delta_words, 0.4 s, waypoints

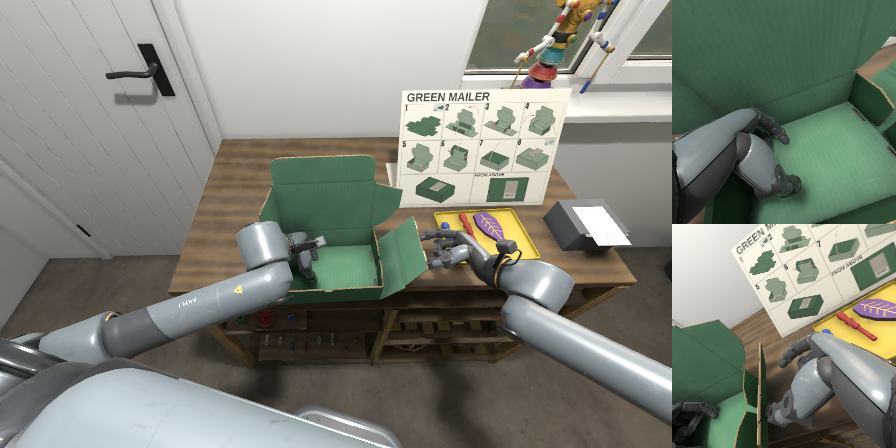R 193 541 351, -88 44 17, 31 26 92, 37, tips 16 9 123, 27 81 125, 6 44 75, -13 40 67. L -57 601 344, 33 93 -16, 15 -22 -96, 31, tips 17 -14 124, 27 -80 125, 6 -44 75, -13 -40 67. Base. Head 15 52. Camera 1405, 0 79 62, 100 0 0

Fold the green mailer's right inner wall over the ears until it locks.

R left 13 up 13 away 11 tipnear 12 cw 12 tipleft 5 close 37t504547487i496456485m500500496r500500497 L left 2 down 19 near 4 tipnear 3 tipleft 1 open 7t500499500i501487501m500500500r500500501 B500500500
